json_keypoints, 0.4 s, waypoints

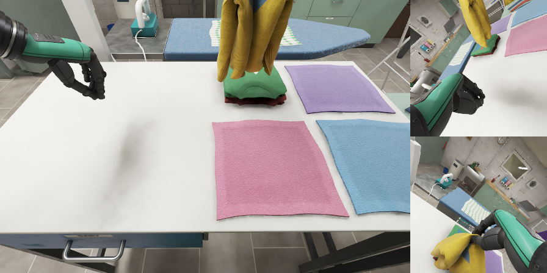R 595 -93 1216, 20 0 -98, 98 2 20, 0, tips 16 39 125, 23 52 126, 9 52 127, -12 47 121, -27 49 110. L 479 231 1024, 6 -5 -100, -69 72 -8, 0, tips 15 -44 123, 23 -52 126, 4 -50 125, -13 -51 121, -28 -53 109. Base. Head 0 42. Camera 141 -1 1282, 65 0 -76, 0 -100 0
{"right": {"points": [570.8, -92.9, 1333.2, 585.3, -92.9, 1213.7, 604.9, -92.5, 1217.7], "thumb": [16.2, 38.8, 125.2], "index": [22.9, 51.9, 126.2], "middle": [8.6, 51.8, 126.6], "ring": [-12.5, 47.0, 121.4], "little": [-27.2, 49.0, 109.5]}, "left": {"points": [471.6, 237.8, 1143.8, 472.5, 238.7, 1023.4, 486.3, 224.3, 1025.1], "thumb": [14.7, -43.8, 123.0], "index": [22.6, -52.3, 125.9], "middle": [4.4, -49.5, 125.0], "ring": [-13.0, -50.8, 121.2], "little": [-27.9, -53.1, 109.3]}, "base": [0.0, 0.0, 0.000], "head": [-0.002, 0.734]}

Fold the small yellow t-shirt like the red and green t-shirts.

{"right": {"points": [570.7, -92.5, 1333.5, 585.2, -92.7, 1213.9, 604.7, -92.3, 1218.0], "thumb": [20.9, 79.5, 102.6], "index": [18.2, 28.9, 114.9], "middle": [5.5, 38.7, 119.6], "ring": [-12.5, 47.1, 121.8], "little": [-27.5, 49.4, 109.5]}, "left": {"points": [471.5, 238.2, 1143.7, 472.4, 238.9, 1023.3, 486.2, 224.5, 1025.0], "thumb": [14.6, -45.1, 122.0], "index": [22.3, -50.3, 125.7], "middle": [3.4, -49.6, 125.0], "ring": [-13.0, -50.9, 121.2], "little": [-27.9, -53.3, 109.4]}, "base": [-12.8, 88.1, -0.006]}
